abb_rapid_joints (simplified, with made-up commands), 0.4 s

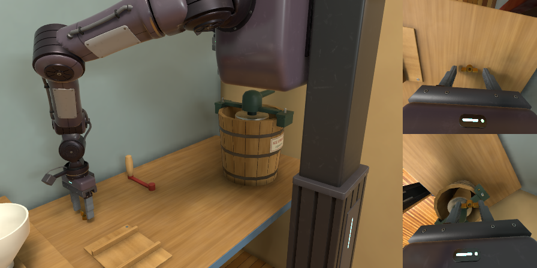R joints 131 55 -124 127 -78 18 -78, 386 -230 389, -1 0 -100, 82 -57 0, 41. L joints 70 35 -121 62 -45 3 36, 503 303 30, 0 0 -100, 100 5 0, 62. Torso joints 790. Base. Camera -333 680 573, 63 -69 -34, -74 -67 -2
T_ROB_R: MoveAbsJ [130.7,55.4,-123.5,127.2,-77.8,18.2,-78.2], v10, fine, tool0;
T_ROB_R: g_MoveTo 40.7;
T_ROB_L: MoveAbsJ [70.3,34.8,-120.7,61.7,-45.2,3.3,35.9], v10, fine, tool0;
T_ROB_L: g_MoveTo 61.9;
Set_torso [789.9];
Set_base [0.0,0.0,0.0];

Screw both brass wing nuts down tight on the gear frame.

T_ROB_R: g_MoveTo 28.3;
T_ROB_L: MoveAbsJ [68.8,33.6,-120.7,59.3,-44.2,3.7,35.5], v30, fine, tool0;
